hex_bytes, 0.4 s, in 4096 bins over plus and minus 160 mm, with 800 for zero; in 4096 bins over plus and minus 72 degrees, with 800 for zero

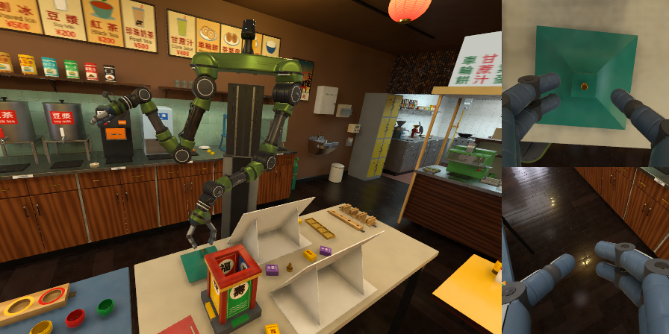R -708 151 987, -82 56 -10, -12 0 99, 20, tips 0 -19 146, 12 18 146, -12 18 146. L -166 611 761, 16 95 -27, -87 0 -50, 50, tips 0 34 145, 12 -33 146, -12 -33 146. Base. Camera 722, 2 31 95, 100 -7 0

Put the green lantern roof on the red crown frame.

800800800800800800D908008008008008008008008008007988029B87FC7FB7FFADB8007CA800800836800800833801800800800
